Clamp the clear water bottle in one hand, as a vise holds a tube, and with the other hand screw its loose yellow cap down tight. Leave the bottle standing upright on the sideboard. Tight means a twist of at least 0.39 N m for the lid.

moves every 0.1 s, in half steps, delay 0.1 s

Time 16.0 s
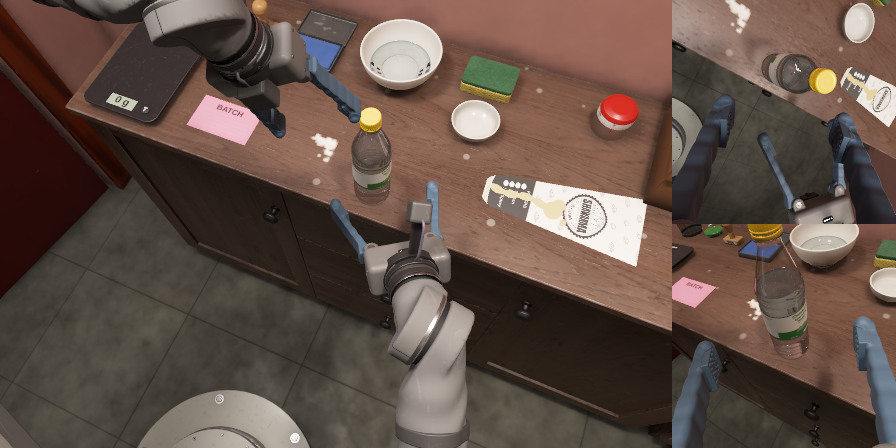C565 R508679338484547587598501518124e511678204 L486647351533593518594467496090e385590365

hold
hold
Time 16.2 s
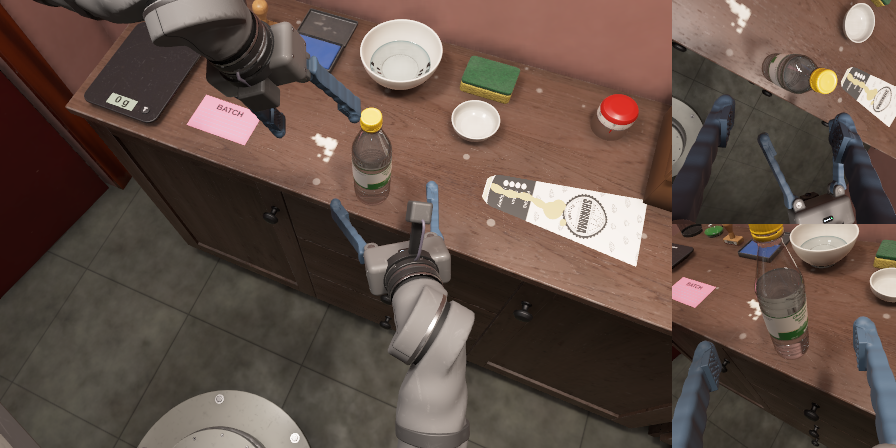C565 R508679338484547587598501518124e511678204 L486647351533593518594467496090e385590365

hold
hold
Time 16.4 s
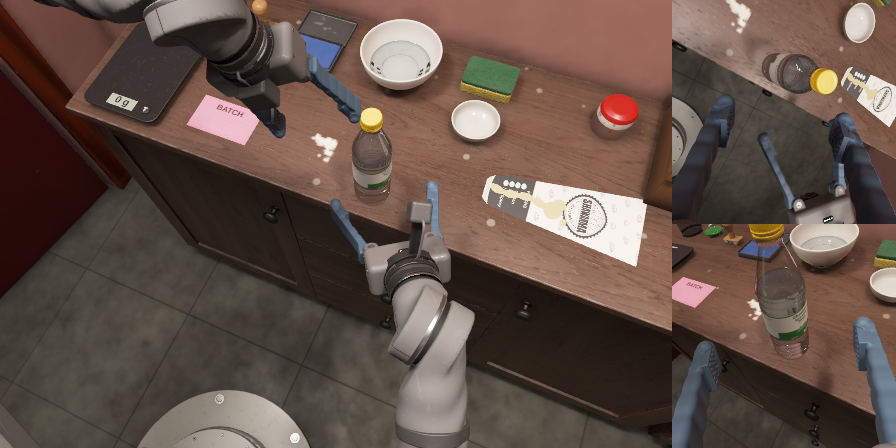C565 R508679338484547587598501518124e511678204 L486647351533593518594468496090e385590365

hold
hold
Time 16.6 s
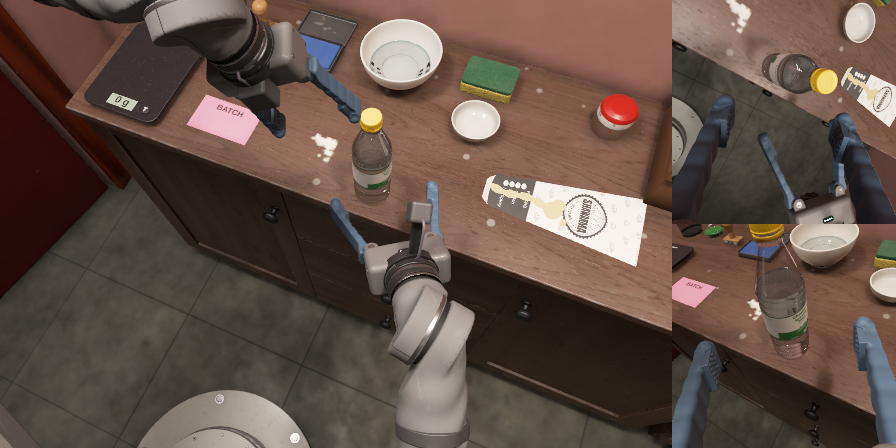C565 R508679338484547587598501518124e511678204 L486648351533593518594468496090e385590365

hold
hold
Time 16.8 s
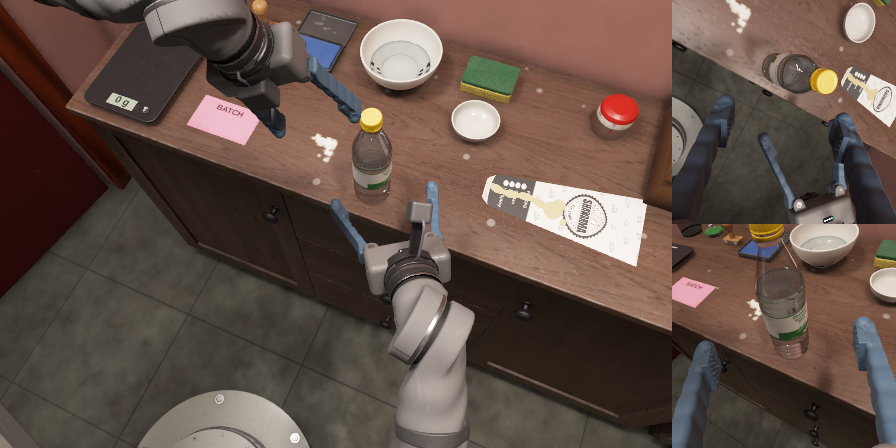C565 R508679338484547587598501518124e511678204 L486647351533593518594468496090e385590365

hold
hold
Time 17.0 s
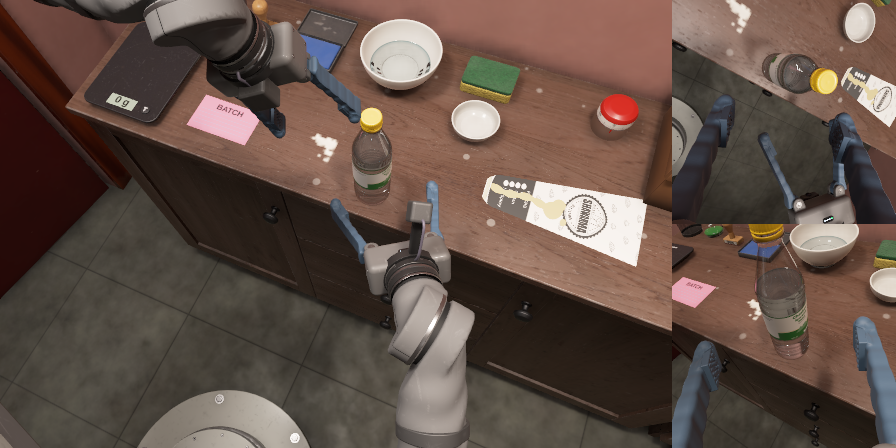C565 R508679338484547587598501518124e511678204 L486648351533593518594468496090e385590365

hold
hold
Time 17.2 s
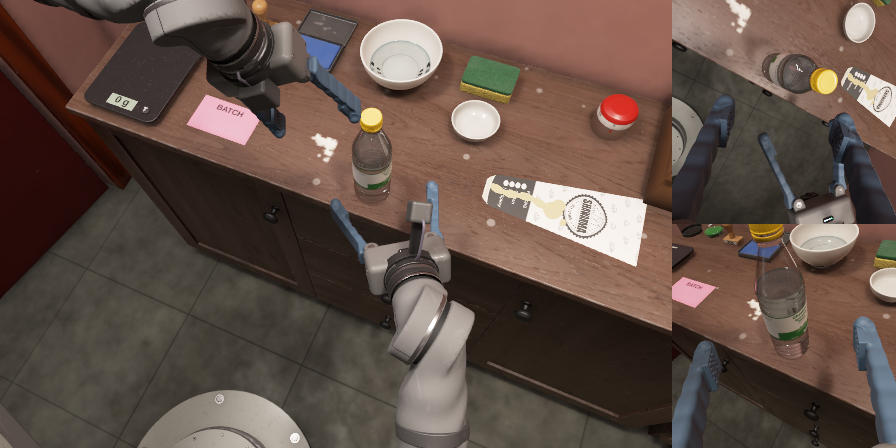C565 R508679338484547587598501518124e511678204 L486647351533593518594468496090e385590365

hold
hold
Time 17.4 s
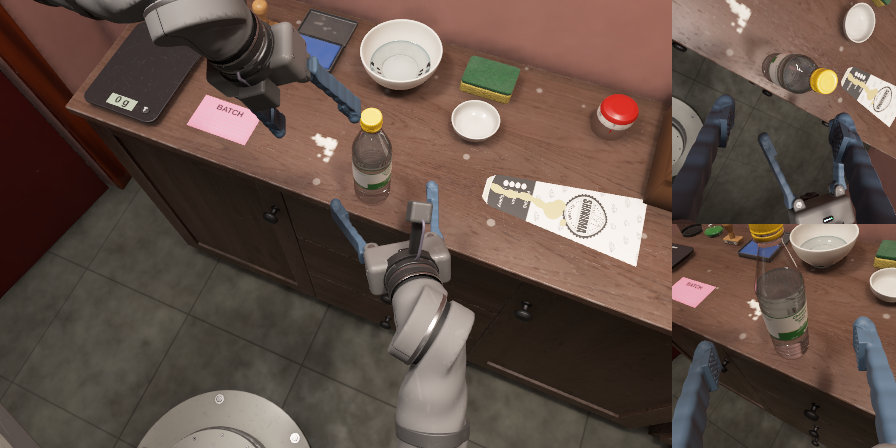C565 R508679338484547587598501518124e511678204 L486647351533593518594468496090e385590365

done
